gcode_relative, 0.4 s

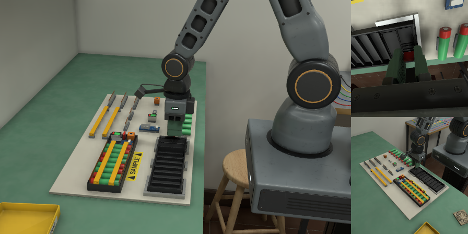R 375 -62 59, 0 0 -100, 4 -100 0, 18. Base. Camera 291 849 559, 8 -89 -45, -99 -11 5

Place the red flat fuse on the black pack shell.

G91 G1 X-0.4 Y1.9 Z-3.5 A0.0 B0.0 C0.0 S0.0
